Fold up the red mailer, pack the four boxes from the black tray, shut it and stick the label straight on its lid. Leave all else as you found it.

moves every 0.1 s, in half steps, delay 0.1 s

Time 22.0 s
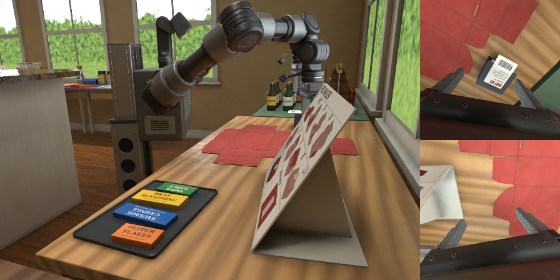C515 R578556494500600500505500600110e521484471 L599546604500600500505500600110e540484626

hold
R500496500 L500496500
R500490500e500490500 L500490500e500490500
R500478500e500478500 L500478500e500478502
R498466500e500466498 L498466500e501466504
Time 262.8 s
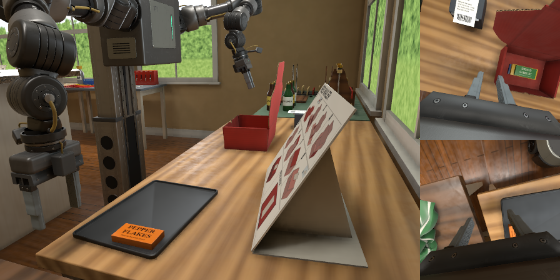C515 R428571379500600500536500593074e404471427 L546538601532594489468500405030e552443653

R567500476e574528493
R555502480
R534500486
hold
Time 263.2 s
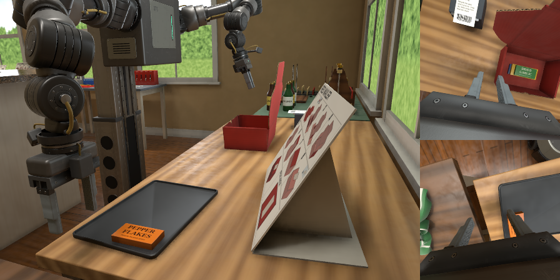C515 R440571374500600500536500593074e417476426 L547539601532594489468500405030e552443653

hold
hold
hold
hold
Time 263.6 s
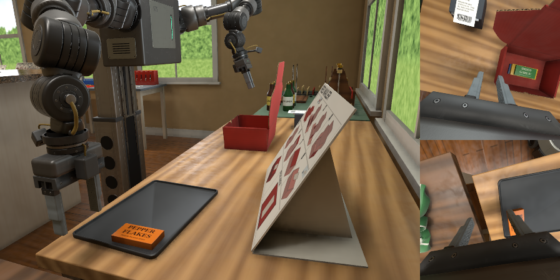C515 R440571374500600500536500593074e418476426 L546538601533594489468500405030e552443653

hold
R502500502
hold
R502500500
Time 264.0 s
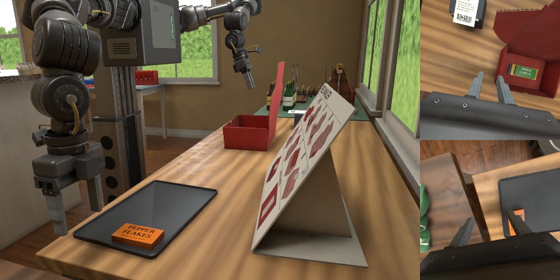C515 R440571374500600500536500593074e418476426 L546538601532594489468500405030e552443653

hold
hold
hold
R527500491
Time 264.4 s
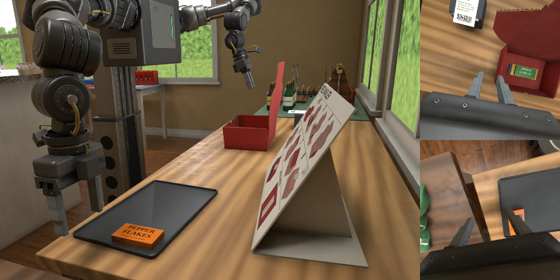C515 R440571374500600500536500593074e418476426 L546538601532594489468500405030e552443653

R553502480
R567502478
R557502480e630540526
R538496485e587526521
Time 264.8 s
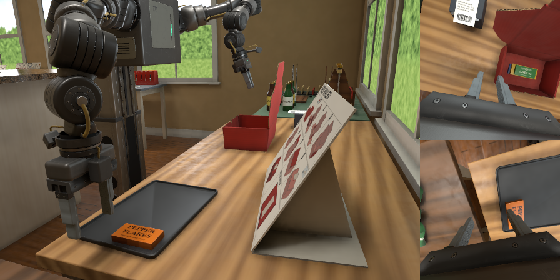C515 R450571371501600501536499593074e439483429 L546538601532594489468500405030e552443653

R519494491
hold
hold
hold
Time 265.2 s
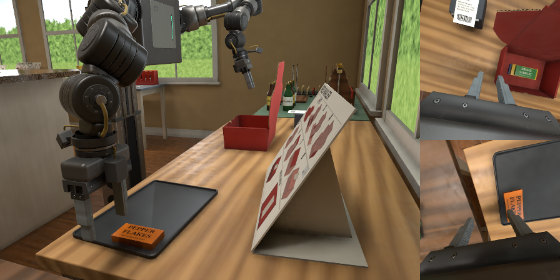C515 R453571369500600500536500593074e444484430 L546538601533594489468500405030e552443653

hold
R479504510e454484484
R458502517e406470474
R444496518e378462475
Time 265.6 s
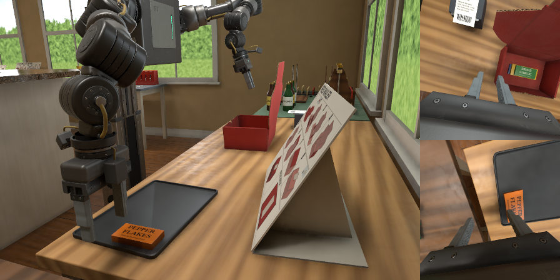C515 R451572370500600500536500593074e436482428 L547539601532594489468500405030e552443653

R443494520
R449496521
R470496513
hold
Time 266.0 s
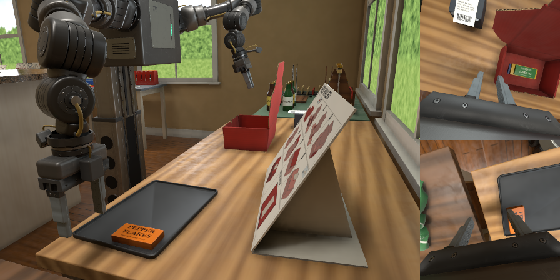C515 R440571374500600500536500593074e417476426 L546538601533594489468500405030e552443653

hold
hold
hold
hold
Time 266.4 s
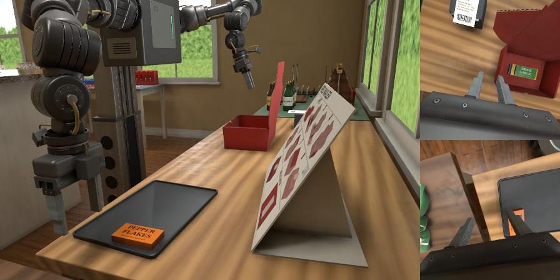C515 R440571374500600500536500593074e417476426 L546538601532594489468500405030e552443653

hold
R498500500
R498500500
hold
hold
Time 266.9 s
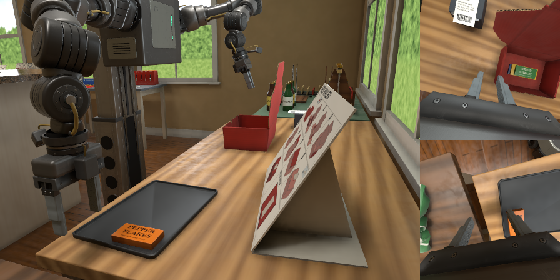C515 R440571374500600500536500593074e417476426 L546538601532594489468500405030e552443653

R523500492
R546500484
R558502482
R550500483
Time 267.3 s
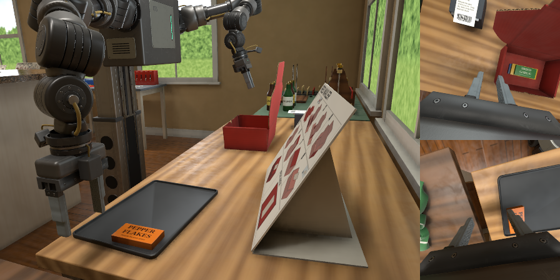C515 R445571372501600500536500593074e429480427 L546538601533594489468500405030e552443653

R530498489
hold
hold
R498500500
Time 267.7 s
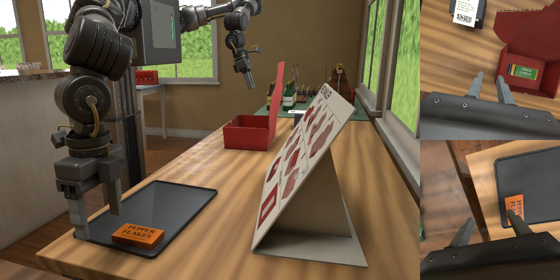C515 R450571370500600500536500593074e438482428 L547539601532594489468500405030e552443653

hold
R485504509
R460504517
R438496519
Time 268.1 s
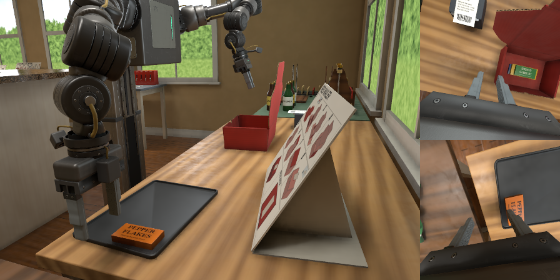C515 R449572371500600500536500593074e430481427 L547539601532594489468500405030e552443653

R432494520
R447496520500498500500
R472500513
R495500505
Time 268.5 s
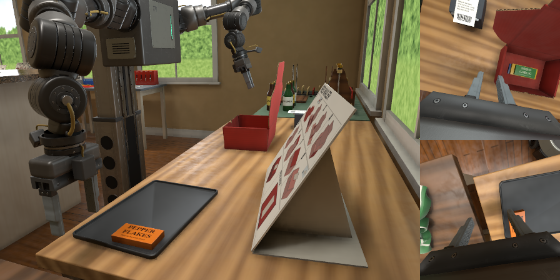C515 R437571375500600500535500594074e413476426 L546538601533594489468500405030e552443653

hold
hold
hold
hold
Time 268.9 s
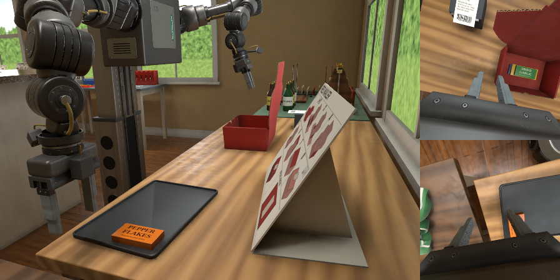C515 R437571375500600500535500594074e414476426 L546538601532594489468500405030e552443653

R527498491
R553500480500502500500
R567502478
R557500480e618528514
